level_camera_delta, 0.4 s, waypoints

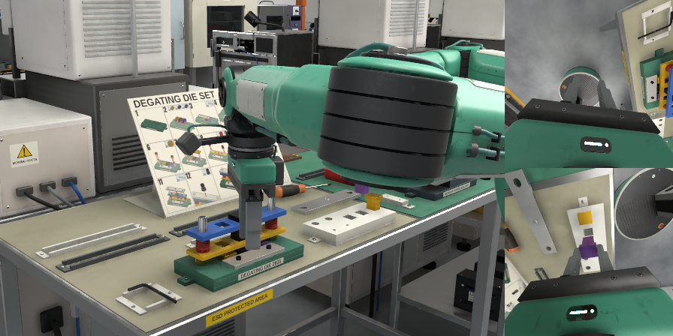R 254 386 1407, 0 100 -1, 70 -1 -72, 31. L 0 342 870, 0 100 0, -20 0 98, 35. Base. Camera 522, 0 27 96, 100 -1 0

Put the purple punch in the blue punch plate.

R472444476500500500469 L500500500500500500500 B500500500
